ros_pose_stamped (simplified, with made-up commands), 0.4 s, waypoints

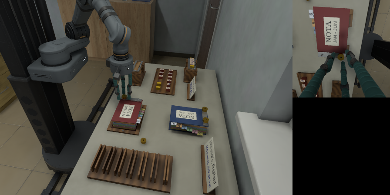R 443 -111 80, 0 0 -100, -70 -71 0, 41. Base. Camera 664 -827 655, -12 77 -62, 99 17 2
pose: {position: {x: 0.4431, y: -0.1107, z: 0.0804}, orientation: {x: 0.925, y: -0.380, z: 0.002, w: 0.001}}
gripper: {position: 0.0407}
base: {forward: 0.0000, left: 0.0000, turn_left: 0.000}

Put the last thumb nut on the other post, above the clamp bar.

pose: {position: {x: 0.4464, y: -0.1145, z: 0.0973}, orientation: {x: 0.925, y: -0.380, z: 0.002, w: 0.001}}
base: {forward: 0.0000, left: 0.0001, turn_left: 0.000}
